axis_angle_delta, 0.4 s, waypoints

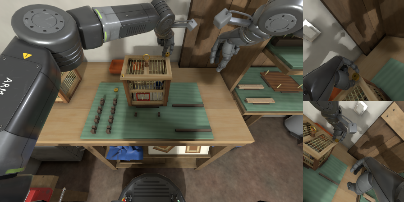R 459 -231 1128, 0 0 -100, 100 0 0, 30, tips 15 24 125, 24 69 125, 6 69 125, -10 40 66, -21 39 60. L 644 -77 1060, 4 -2 -100, -96 26 -5, 3, tips 0 -34 124, 30 -59 126, 7 -44 69, -10 -42 61, -22 -40 56. Base. Head 0 50. Camera 83 -2 1396, 62 0 -79, 0 -100 0

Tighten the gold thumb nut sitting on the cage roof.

right position: 0.0 0.0 0.0; gripper: 3.0; thumb: 0.0 0.0 0.0; index: 0.0 0.0 0.0; middle: 0.0 0.1 0.0; ring: 0.0 0.0 0.0; little: 0.0 0.0 0.0
left position: 0.0 0.0 0.0; gripper: 1.7; thumb: 1.5 1.0 0.0; index: -1.5 -0.9 0.0; middle: 0.0 0.0 -0.1; ring: 0.0 0.0 0.0; little: 0.1 0.0 -0.1
base: 0.0 0.0 0.0
